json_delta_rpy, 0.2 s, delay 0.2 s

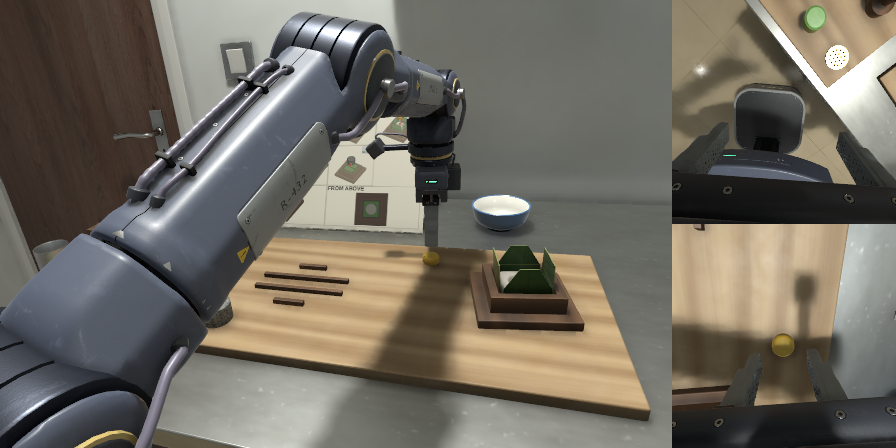R 394 -716 75, 0 0 -100, 81 -59 -1, 46. L 370 -73 251, 0 0 -100, 0 -100 0, 110. Base. Camera -170 -294 403, 84 -37 -40, -44 -89 -9

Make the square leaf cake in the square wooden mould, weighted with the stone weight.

{"right": {"position": {"x": -0.6, "y": 0.2, "z": -5.5}}, "left": {"position": {"x": -0.3, "y": 0.1, "z": 0.1}}}
